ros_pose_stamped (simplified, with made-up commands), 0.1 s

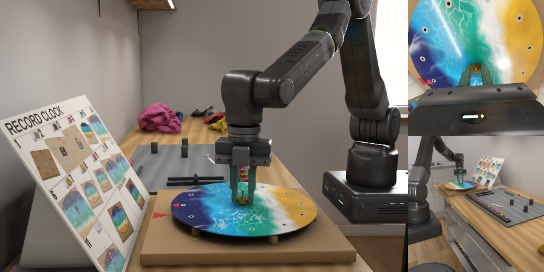R 507 375 65, 0 0 -100, -96 26 0, 23. Base. Camera 607 1141 344, -2 -98 -19, -100 3 0
pose: {position: {x: 0.5072, y: 0.3749, z: 0.0648}, orientation: {x: 0.606, y: -0.795, z: -0.002, w: 0.000}}
gripper: {position: 0.0227}
base: {forward: 0.0000, left: 0.0000, turn_left: 0.000}

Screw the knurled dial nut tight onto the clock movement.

pose: {position: {x: 0.5068, y: 0.3744, z: 0.0648}, orientation: {x: 0.490, y: -0.872, z: 0.003, w: 0.000}}
gripper: {position: 0.0178}
base: {forward: 0.0000, left: -0.0001, turn_left: 0.000}
